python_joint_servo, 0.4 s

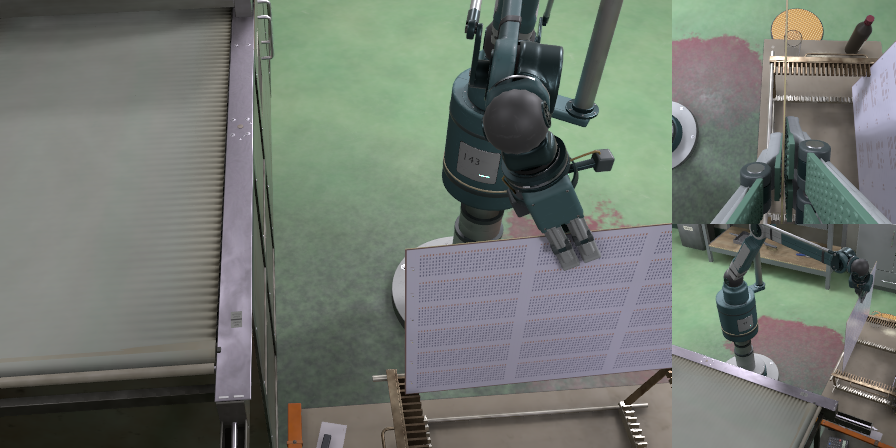R joints -17 35 91 27 99 75, 891 407 1323, -27 38 -88, 82 57 -1, 1. Torso joints 168. Camera 1762 486 2192, -60 -36 -71, -50 86 -1
arm.servo_j([-0.300, 0.613, 1.590, 0.465, 1.721, 1.304])
arm.gripper.move(0.001)
torso.move(0.168)

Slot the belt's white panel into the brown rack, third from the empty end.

arm.servo_j([-0.307, 0.611, 1.610, 0.441, 1.713, 1.308])
arm.gripper.move(0.000)
